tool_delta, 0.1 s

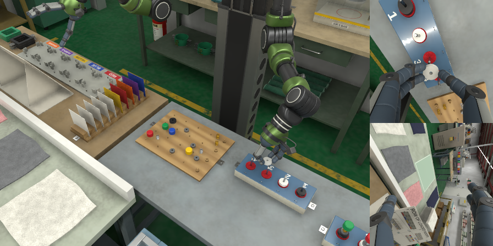R -480 495 993, -71 44 -55, -35 -90 -27, 126, tips 0 -75 146, 12 74 147, -12 74 147. L 264 793 651, 0 100 0, -92 0 -40, 22, tips 0 21 145, 12 -18 146, -12 -19 146. Base. Camera 897, -1 69 72, 100 1 0

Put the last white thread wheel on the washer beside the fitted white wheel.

R500500500i500500500m500500500 L508496503500500499485t500495498i500504499m500505498
